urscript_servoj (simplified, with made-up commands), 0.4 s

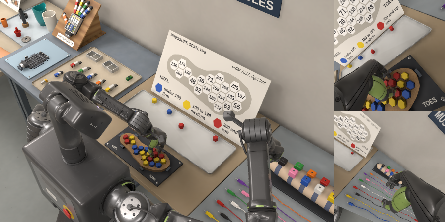R joints 109 73 -79 111 -91 94 -139, 423 -332 359, -18 3 -98, 98 -2 -18, 38, tips 15 21 124, 24 73 125, 6 73 125, -10 40 66, -21 39 59. L joints 71 40 -98 116 43 -76 86, 413 117 40, -23 -1 -97, -97 -2 23, 17, tips 15 -24 124, 15 -68 125, 6 -44 72, -10 -40 65, -22 -40 58. Torso joints 468. Base. Camera -285 -708 1373, 48 51 -71, 70 -71 -4
right: servoj([1.8938, 1.2680, -1.3797, 1.9449, -1.5806, 1.6325, -2.4342])
right: rq_move(155)
right: set_thumb([0.015, 0.021, 0.124])
right: set_index([0.024, 0.073, 0.125])
right: set_middle([0.006, 0.073, 0.125])
right: set_ring([-0.010, 0.040, 0.066])
right: set_little([-0.021, 0.039, 0.059])
left: servoj([1.2366, 0.7005, -1.7086, 2.0213, 0.7558, -1.3183, 1.4943])
left: rq_move(209)
left: set_thumb([0.015, -0.024, 0.124])
left: set_index([0.015, -0.068, 0.125])
left: set_middle([0.006, -0.044, 0.072])
left: set_ring([-0.010, -0.040, 0.065])
left: set_little([-0.022, -0.040, 0.058])
set_torso([0.468])
set_base([0.000, 0.000, 0.0000])

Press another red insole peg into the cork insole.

right: servoj([1.8956, 1.2676, -1.3788, 1.9442, -1.5795, 1.6345, -2.4343])
right: set_index([0.023, 0.074, 0.125])
right: set_ring([-0.010, 0.040, 0.065])
left: servoj([1.2693, 0.7152, -1.7155, 2.0949, 0.7396, -1.3651, 1.5365])
left: rq_move(215)
left: set_thumb([0.015, -0.026, 0.124])
left: set_middle([0.006, -0.044, 0.074])
left: set_ring([-0.010, -0.040, 0.066])
left: set_little([-0.021, -0.039, 0.060])
set_base([0.000, 0.000, -0.0002])
